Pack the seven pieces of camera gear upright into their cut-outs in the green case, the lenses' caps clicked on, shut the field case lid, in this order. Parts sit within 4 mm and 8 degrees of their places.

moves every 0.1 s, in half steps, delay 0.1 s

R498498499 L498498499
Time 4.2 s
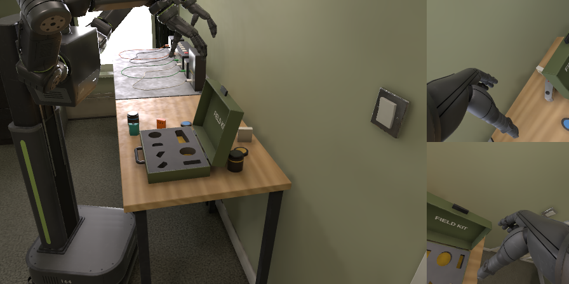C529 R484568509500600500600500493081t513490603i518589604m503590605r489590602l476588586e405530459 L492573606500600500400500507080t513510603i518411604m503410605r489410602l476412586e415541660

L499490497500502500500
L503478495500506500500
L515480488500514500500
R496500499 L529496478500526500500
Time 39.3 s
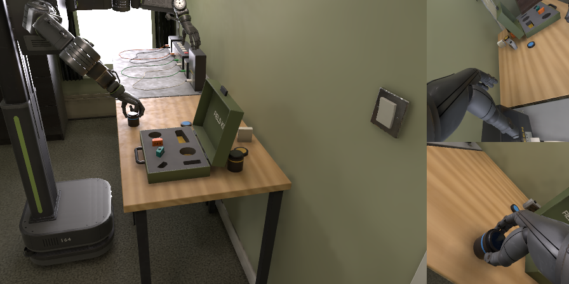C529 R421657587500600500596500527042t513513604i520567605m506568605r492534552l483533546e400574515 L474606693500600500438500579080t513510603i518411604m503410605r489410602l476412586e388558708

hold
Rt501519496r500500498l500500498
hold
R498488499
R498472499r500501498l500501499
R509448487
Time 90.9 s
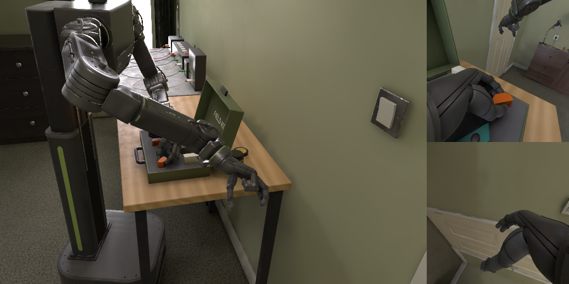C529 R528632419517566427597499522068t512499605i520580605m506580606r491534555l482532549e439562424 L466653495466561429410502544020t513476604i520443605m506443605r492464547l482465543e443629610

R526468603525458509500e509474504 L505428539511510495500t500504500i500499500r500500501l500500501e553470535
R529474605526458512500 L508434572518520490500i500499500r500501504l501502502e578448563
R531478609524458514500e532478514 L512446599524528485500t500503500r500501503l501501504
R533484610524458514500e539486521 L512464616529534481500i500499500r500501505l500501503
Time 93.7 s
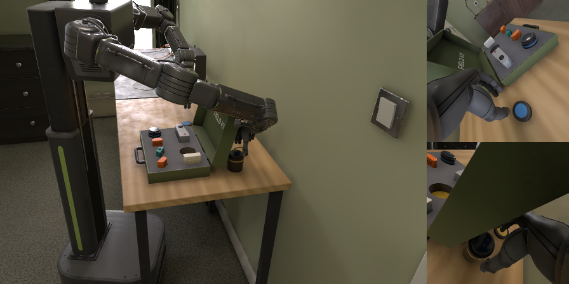C529 R531646508486599497482500598068t512499605i520580605m506580606r491534555l482532549e480575465 L478643589500600500473500596028t513481605i520440605m506440605r492466555l482467550e441571672

hold
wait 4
R498498496 L498500496
hold
hold
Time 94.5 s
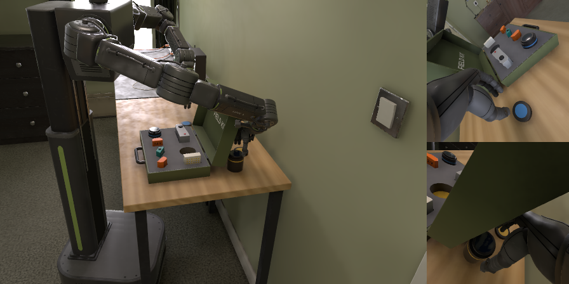C529 R531647508485599497481500598068t512499605i520580605m506580606r491534555l482532549e480575466 L478643589500600500473500596028t513481605i520440605m506440605r492466555l482467550e441571672

R497500498
hold
hold
R491508499501502498500
R488518500
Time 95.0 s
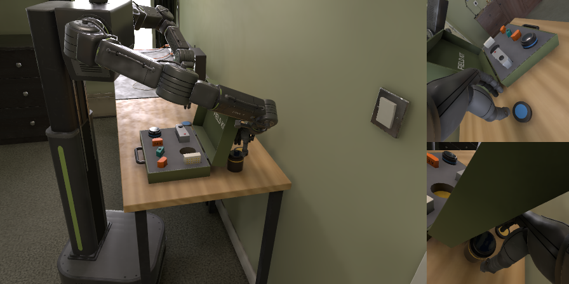C529 R531647508485599497481500598068t512499605i520580605m506580606r491534555l482532549e480575466 L478643589500600500473500596028t513481605i520440605m506440605r492466555l482467550e442571672

R484530499
R482536498t501502500i500498500m500498500
R482536498t501503500i500499500m500499499
R485532497t501511501i500495501m500495500r500500499l501501499
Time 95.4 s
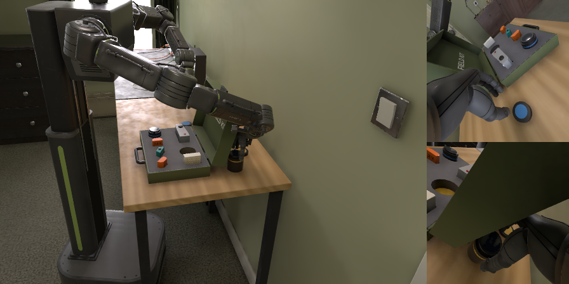C529 R529652508486599498482500598066t512500605i520579605m506579606r491534555l482532549e479578465 L478643589500600500473500596028t513481605i520440605m506440605r492466555l482467550e442571672

R489520498t500501500i500499500m500499500r501500500l501501501
Rt500508500i500495500m500495500r500500499l500501500
Rt499496499i500500499m499500500r500500501l500500501
Rt500499500m500498500
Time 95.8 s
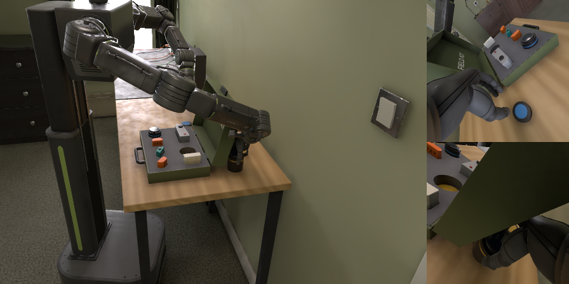C529 R528655508486599498482500598056t513506605i520575606m506575605r492534555l482533550e478580464 L478643589500600500473500596028t513481605i520440605m506440605r492466555l482467550e442571672

Rt500497500i500496500m500495500
Rt500499500m500495500
Rt500499500i500495500m500500499
Rt500499500i500495500m500502500
Ri500499500
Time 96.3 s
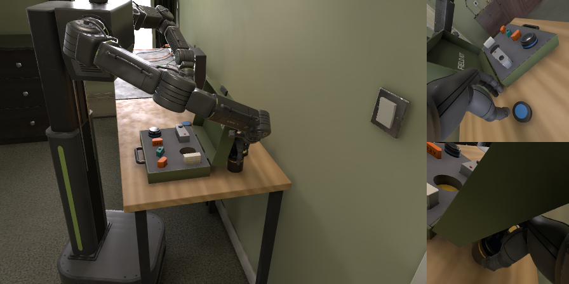C529 R527655508486599498482500598056t513503605i520571605m505573605r492534556l482533550e478580464 L478643589500600500473500596028t513481605i520440605m506440605r492466555l482467550e442571672

Rt500508500i500497500m500495500r500500499l500500499
Rt501517499i499493499m500490498r500500497l500500498
Rt501523498i499489499m500487498l501500498
Ri499489499m500490498r500500498l501500498
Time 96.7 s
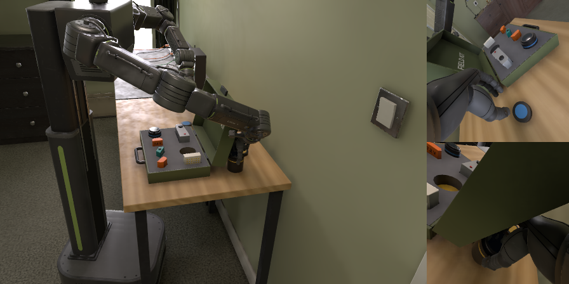C529 R528655508486599498482500598052t513505605i520570605m505571605r492534555l482533549e478580464 L478643589500600500473500596028t513481605i520440605m506440605r492466555l482467550e442571672

Rt501523497i499486498m500488498r500500498l501500498
Rr500500498
Rr500500498l500500498
Ri499487499r500500498l500500498
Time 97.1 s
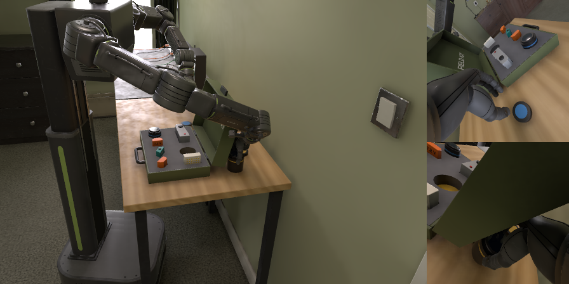C529 R528655508486599498482500598051t512506605i520569605m505570605r492534551l483533547e478580464 L478643589500600500473500596028t513481605i520440605m506440605r492466555l482467550e442571672

hold
R501490498r500500498l500501498
R507474497
R519460482
R532454454r500501499l500501499
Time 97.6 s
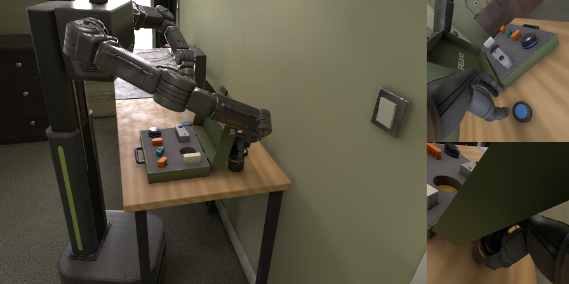C529 R528654508486599498482500598051t512506605i520569606m505570605r492534549l482534544e478580464 L478643589500600500473500596028t513481605i520440605m506440605r492466555l482467550e442571672

R537454419
R529460390e503488502
R504464374500498500500e492482473
R475466371t503523497r500501499e474474437
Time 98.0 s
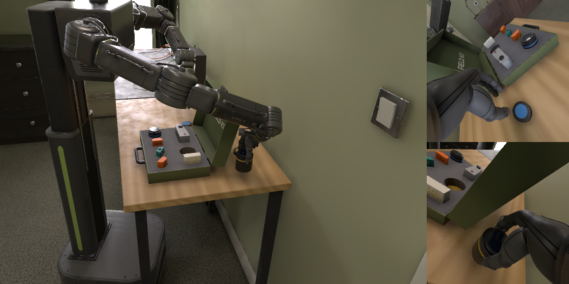C529 R534647495486599498482500598051t512506605i520569606m505570605r492535548l482535543e479577465 L478643589500600500473500596028t513481605i520440605m506440605r492466555l482467550e442571672

R446462385e451464403
R423454413e436458386
R405444452e424448386
R391434495500498500500
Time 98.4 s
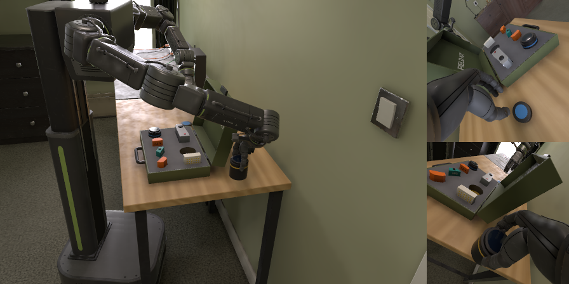C529 R526641477487599498481500598051t513506605i520569606m505569605r492535547l482535543e472572451 L478643589500600500473500596028t513481605i520440605m506440605r492466555l482467550e442571672

R385428532
R385428558
R388432575
R392440587502498501500e454470465
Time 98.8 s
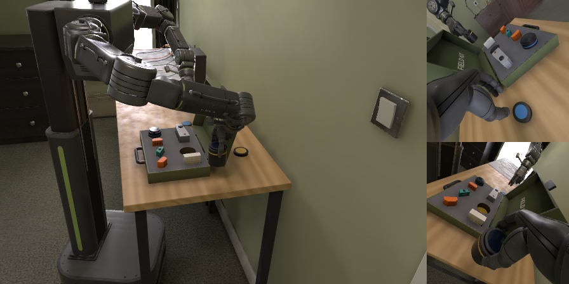C529 R508630481487599497480500598051t513506605i520569606m505569605r492535547l482535543e458563435 L478643589500600500473500596028t513481605i520440605m506440605r492466555l482467550e442571672

R397456598e471476479
R405476608502496501500
R419508612502494501500
R438540612502492501500t500524497r499501500
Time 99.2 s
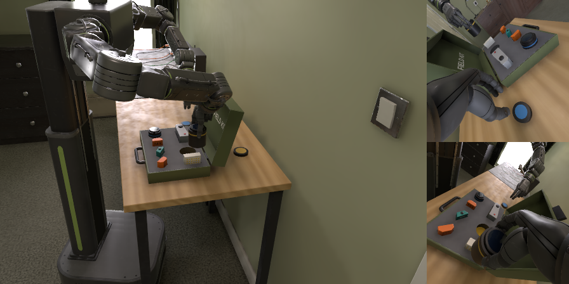C529 R492624497487599497479501598051t513506605i520569606m505569605r492535547l482535543e451559430 L478643589500600500473500596028t513481605i520440605m506440605r492466555l482467550e442571672

R455566605502492501500
R470580593502492501500e565536555
R480580573502492501500e557534552
R487570549
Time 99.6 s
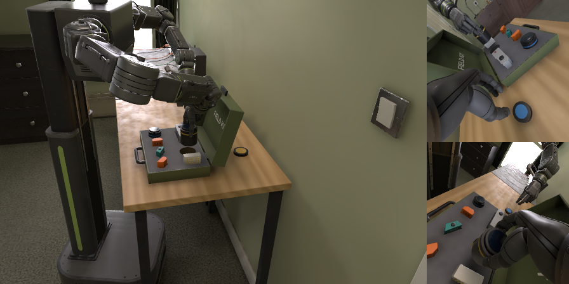C529 R485634513487599496474500597051t512506605i520569606m505569605r491536547l482535543e459563436 L478643589500600500473500596028t513481605i520440605m506440605r492466555l482467550e442571672

R492550526
R493528510
hold
hold
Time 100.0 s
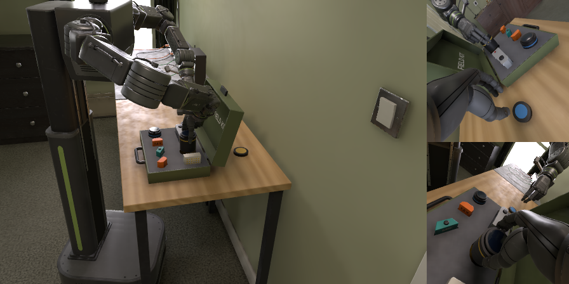C529 R484642518487599496473500596051t512506605i520569606m505569605r491536547l482535543e464567441 L478643589500600500473500596028t513481605i520440605m506440605r492466555l482467550e442571672

Rt503523497
hold
R499498502
R500502500
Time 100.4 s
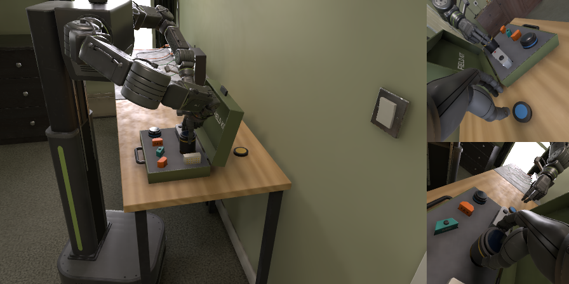C529 R484642518487599496473500596051t513506605i520569606m505569605r491536547l482535543e464568441 L478643589500600500473500596028t513481605i520440605m506440605r492466555l482467550e442571672

R500508500502502501500
R500512500
R500512500
R500512500
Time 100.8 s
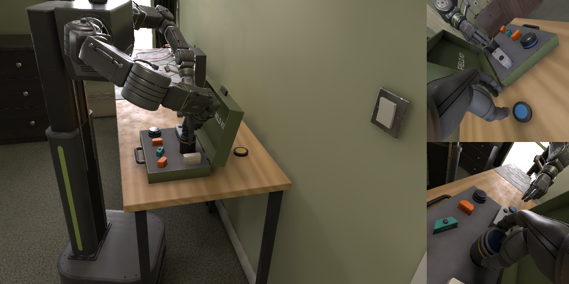C529 R485644518486599497474499596051t513506605i520569606m505569605r491536547l482535543e464569441 L478643589500600500473500596028t513481605i520440605m506440605r492466555l482467550e442571672

R498516499
R497520501
R497524501
R497526501
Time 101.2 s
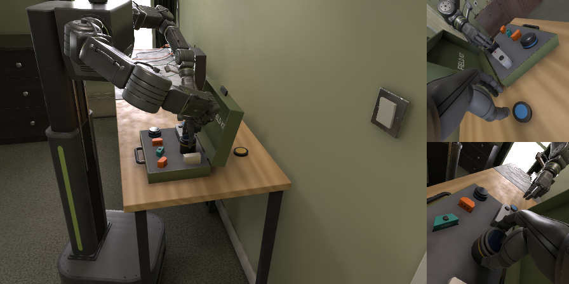C529 R485648518486599497474499596051t513506605i520569606m505569605r491536547l482535543e465571442 L478643589500600500473500596028t513481605i520440605m506440605r492466555l482467550e442571672

R498526499
R498522499
R498516499
hold
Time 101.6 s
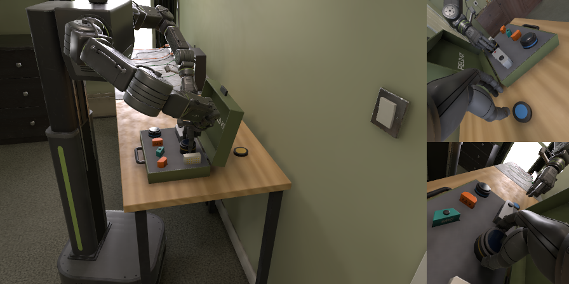C529 R485652518486599497474499596051t513506605i520569606m505569605r491536547l482535543e465573443 L478643589500600500473500596028t513481605i520440605m506440605r492466555l482467550e442571672

hold
Rt500524497i498487498
hold
hold
R498502499t500512499i499494499m500495499 L498490499t500505500i500495501m500495500
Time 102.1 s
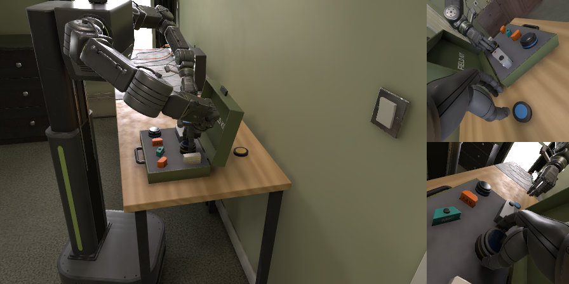C529 R485652518486599497474499596051t513506605i520569605m505569605r491536547l482535543e465574443 L478643589500600500473500596028t513481605i520440605m506440605r492466555l482467550e442571672

Rt501500500i501500500m500499500 L499484502t500511500i500489501m500490500
Rt501499500i500501500m500501500 L498502503t500515500i500485500m500486500
R498496499t500499500i500502500m500501500 L499530504
R498484499t500499500i500502500m500502500 L499566504
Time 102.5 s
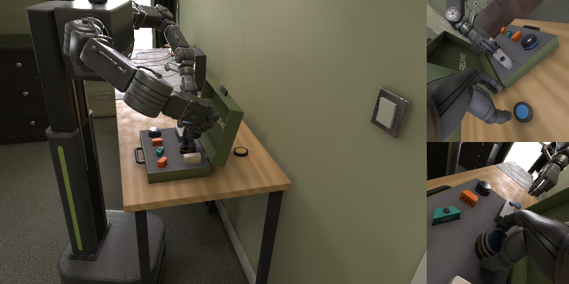C529 R485653518486599497474499596054t513504604i521570605m505570605r491536547l482535543e465574443 L478641589500600500473500596048t513491605i520430606m506430606r492466555l482467550e441570673

R498468499t500498500i500503500m500503500 L499584504498500499500
R496442499t500494500i500508500m500508500r500498502l500500501e498466489 L499582504
R493422500t500496500r500499503l500498505e494456484 L499564502
R493406500t500499500r500499506l500499503e492450483 L497538501
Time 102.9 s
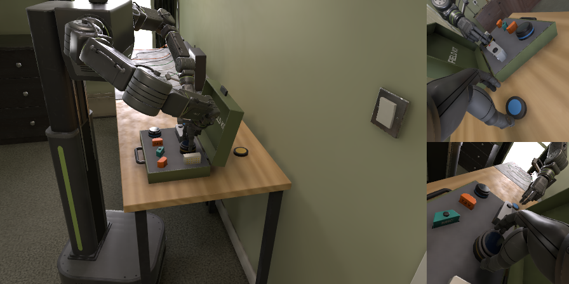C529 R485648518486599497474499596061t513501604i520574605m505575605r491536548l482535543e464572442 L478653590500600500473500596060t513497605i520424605m506425606r492466555l482467550e443575671

R494406498m500501500r500499505e489456483
R497424498r500500503l501500501e492464487
R503446499t499500500r500500502
R504468501l500500501
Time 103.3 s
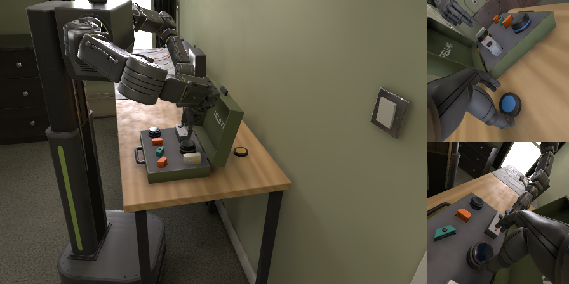C529 R484633518487599497474499596067t513499604i520579605m505579605r491534554l482534547e462563439 L478658590500600499473501596060t513497605i520424605m506425606r492466555l482467550e444577670

Rl500500501
Rr500499501l500500501
Rl500500501
Rl500500501
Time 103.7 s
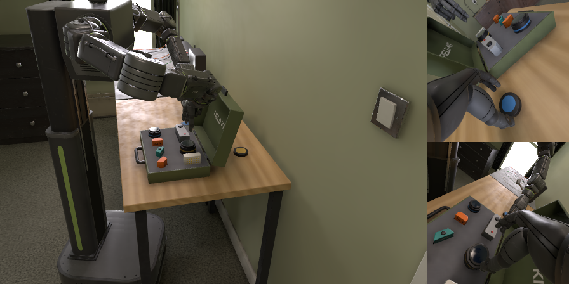C529 R485630518486599497474499596067t512499604i520579605m505579605r491533556l482533549e462562439 L478658590500600500473500596060t513497605i520424605m506425606r492466555l482467550e444577670

hold
Rl501500501 L498506499
L498518499
L498532499t500497500i500504500m500503500
Rl500499501 L497538501
L496532499
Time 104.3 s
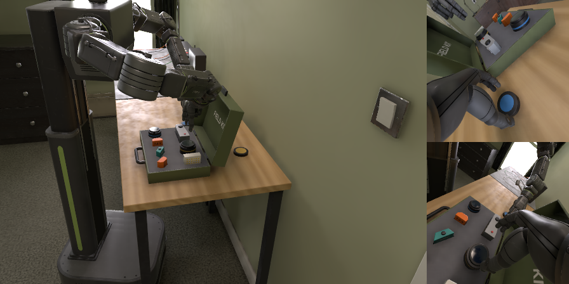C529 R485630518486599497474499596067t512499604i520579605m505579605r491533556l482533549e462562439 L478662590500600500473500596057t513496605i520426605m506426606r492466555l482467550e445579669

L497520501t500498500m500502500
Lt500493500i500504500m499504499r500500499l500500499
Lt500501500i500501500m500501500r499500500l500501500
Lt500496500i500503500m500503500l500500499
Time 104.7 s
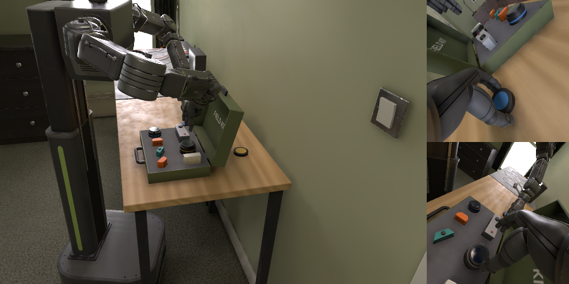C529 R485630518486599497474499596067t512499604i520579605m505579605r491533556l482532550e462562439 L478665590500600499473501596051t513493605i520429605m505429605r492466555l482467550e446580668

Lt500500499r500500501l500500501
Lt500497500i500505500m500505500
Lt500496500i500505500m500505500
Lt499500500i500505500m500505500
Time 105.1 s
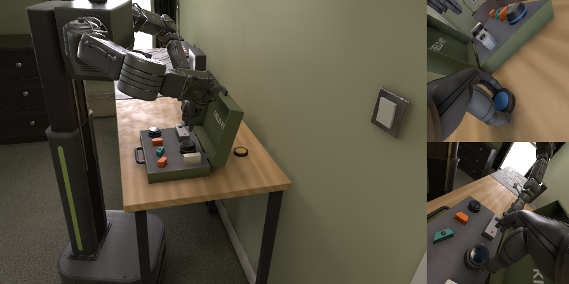C529 R485630518486599497474499596067t512499604i520579605m505579605r491533556l482532550e462562439 L478665590500600500473500596046t513491605i520433605m505433605r492466556l482467550e446581668

Lt500494500i500501500m500501500r500500499l500500499
Lt501487499i500503500m500503499r500500498l500500498
Lt501482497i499505499m500505498r500500497l501500498
Lt501484498i499507499m500507498l501500498
